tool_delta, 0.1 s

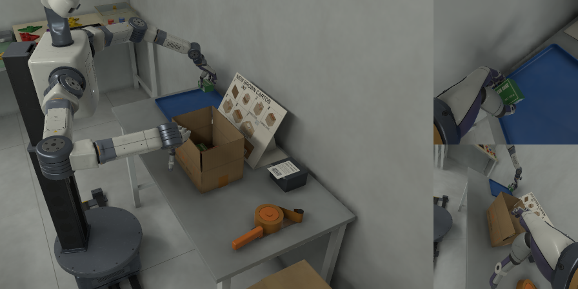R -148 870 1125, 1 99 17, 8 -17 98, 96, tips 15 -36 106, 21 130 107, 4 131 108, -13 130 104, -31 125 83. L -51 1067 2007, -17 98 -9, -88 -20 -42, 52, tips 16 -14 124, 21 -81 125, 4 -81 125, -13 -80 122, -28 -77 109. Base. Camera 1154, 0 59 80, 100 0 0

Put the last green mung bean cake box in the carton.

R500499500500500500500t500500500i500500500m500500500l500500500 L545533467503499518485t501479496i500513498m500508499r500502500l500501500 B500500500
